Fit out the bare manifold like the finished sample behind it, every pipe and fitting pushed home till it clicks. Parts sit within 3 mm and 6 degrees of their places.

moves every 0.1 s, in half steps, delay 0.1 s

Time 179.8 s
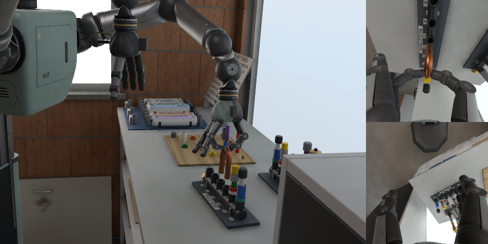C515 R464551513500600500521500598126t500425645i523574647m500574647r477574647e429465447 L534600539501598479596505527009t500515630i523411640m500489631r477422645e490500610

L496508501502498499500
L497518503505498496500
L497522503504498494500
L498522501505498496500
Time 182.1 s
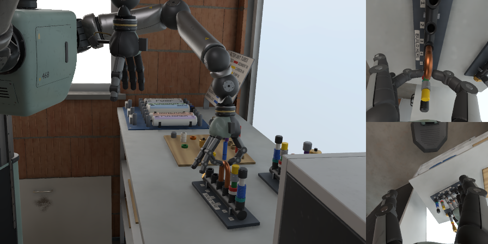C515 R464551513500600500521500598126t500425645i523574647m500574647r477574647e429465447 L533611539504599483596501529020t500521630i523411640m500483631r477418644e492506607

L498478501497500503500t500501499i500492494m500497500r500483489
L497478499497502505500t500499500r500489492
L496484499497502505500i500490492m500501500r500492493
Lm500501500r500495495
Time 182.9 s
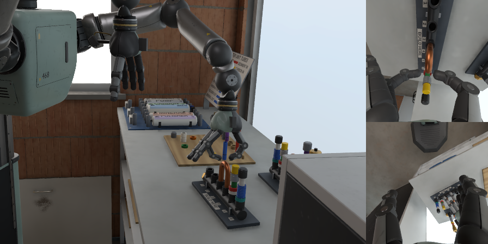C515 R464551514500600500521500598126t500425645i523574647m500574647r477574647e429465447 L533607539500598480596505528023t500521629i523399630m500481630r477398629e491505609

hold
Lt500499500m500501500
Lt500495500m500505500
hold
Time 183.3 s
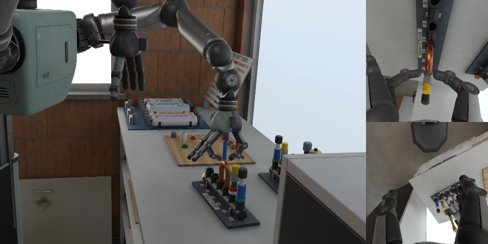C515 R464551513500600500521500598126t500425645i523574647m500574647r477574647e429465447 L533607539500598480596505528020t500520629i523398630m500482630r477397629e491505609

Lm500505500
Lt500496500m500505500
Lm500505500
Lt500497500m500505500
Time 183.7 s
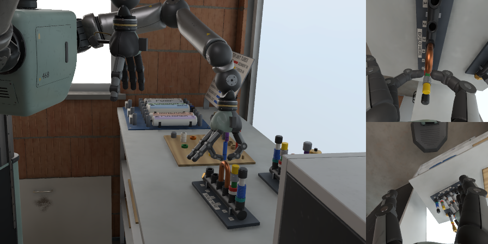C515 R464551514500600500521500598126t500425645i523574647m500574647r477574647e429465447 L533607539500598480596505528009t500515629i523398630m500489630r477397629e491505609

Lt500496500m500505500
Lt500496500m500505500
Lt500496499m500505500
L497500499t500495499m500503500
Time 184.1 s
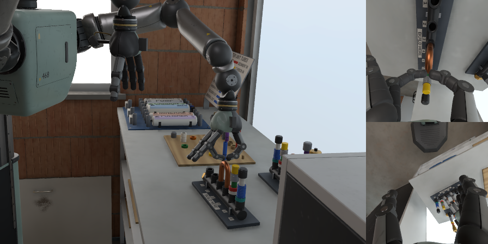C515 R464551513500600500521500598126t500425645i523574647m500574647r477574647e429465447 L533607539500598480596505528000t500512629i523398630m500494631r477397629e491505609

L497502499
L498510501t500495500
L497532499t500499499i500499499m500503498
L497550497t500496497i500501501m500510494r500502502e507526483
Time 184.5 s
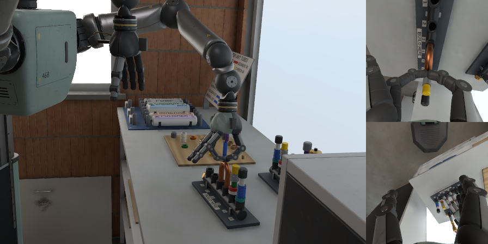C515 R464551514500600500521500598126t500425645i523574647m500574647r477574647e429465447 L534609539501598480596505528000t500508627i523398630m500493630r477397629e492506609

L496550499t500489492i500503503m500524484r500504503e507526483
Lt500482489i500505505m500532475r500506505
L494542502t500481489i500507506m500533474r500506505
Lt500481490i500508506m500533476r500506505
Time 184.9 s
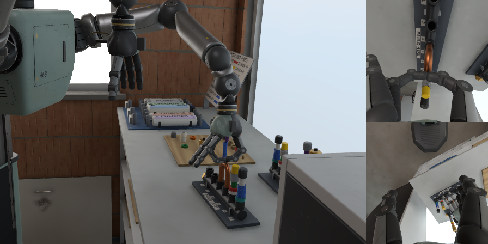C515 R463551514500600500521500598126t500425645i523574647m500574647r477574647e429465447 L534610539502598480596504528000t500507622i523403634m500494625r477403634e492506607

Li500506505r500506505
Li500504503r500506504
L494542500i500503502
Lr500503502
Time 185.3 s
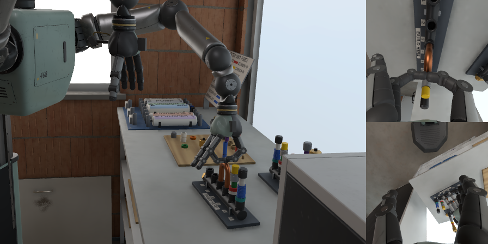C515 R463551514500600500521500598126t500425645i523574647m500574647r477574647e429465447 L534610538502598480596504528000t500507622i523410639m500494625r477410639e492506607

Lr500505503
Li500501501
Li500502501
L494538500t500482490m500533477
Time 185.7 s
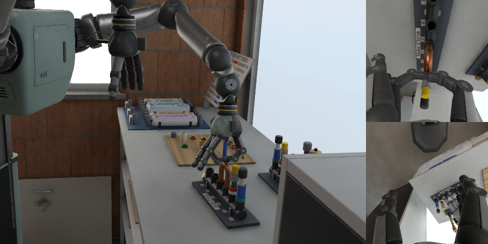C515 R463551514500600500521500598126t500425645i523574647m500574647r477574647e429465447 L534610539502598480596504528000t500507622i523411640m500494625r477415642e492506607

L494518500t500489496i500498498m500524487r500496498
L494496500t500503503i500487490m500504500r500489493
L494482500t500513506i500486490m500487504r500489492
L496470506t500514505i500484487m500484504
